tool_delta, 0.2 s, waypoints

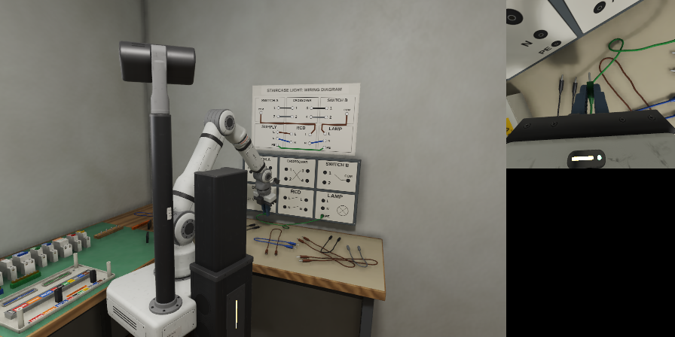R 77 457 1434, 13 94 33, 73 14 -67, 10. Base. Camera 556, 0 16 99, 100 -2 0

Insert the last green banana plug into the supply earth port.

R514480504502506469490 B500500500
